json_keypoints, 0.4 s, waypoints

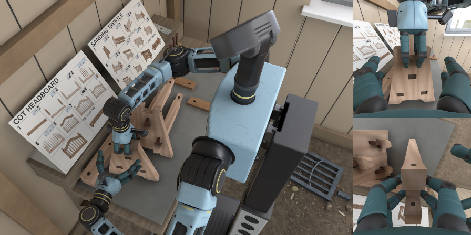R 406 121 238, 0 0 -100, -25 97 0, 21, tips 19 -17 130, 19 20 131, -19 20 131, -19 -17 130. L 395 187 255, 17 -98 -5, -99 -17 0, 112, tips 18 71 128, 19 -71 128, -19 -71 128, -19 71 128. Base. Camera -14 578 1201, 26 -55 -80, -91 -42 0
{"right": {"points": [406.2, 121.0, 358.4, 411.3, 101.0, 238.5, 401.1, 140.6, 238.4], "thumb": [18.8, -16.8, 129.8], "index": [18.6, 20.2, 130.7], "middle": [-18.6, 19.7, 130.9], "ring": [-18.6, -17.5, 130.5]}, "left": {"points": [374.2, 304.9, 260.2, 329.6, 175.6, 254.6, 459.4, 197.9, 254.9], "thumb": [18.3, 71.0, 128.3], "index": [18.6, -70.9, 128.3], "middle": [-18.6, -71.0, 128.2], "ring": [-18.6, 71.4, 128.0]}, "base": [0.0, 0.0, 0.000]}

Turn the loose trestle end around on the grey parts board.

{"right": {"points": [405.6, 120.8, 361.2, 416.5, 113.8, 241.2, 394.4, 127.2, 241.2], "thumb": [18.8, 11.9, 113.6], "index": [18.6, -22.8, 102.0], "middle": [-18.6, -24.3, 101.3], "ring": [-18.6, 24.5, 100.9]}, "left": {"points": [374.0, 304.7, 260.3, 329.7, 175.5, 254.6, 458.9, 197.7, 254.9], "index": [18.6, -70.9, 128.2], "middle": [-18.6, -71.6, 128.5], "ring": [-18.6, 71.1, 128.2]}}
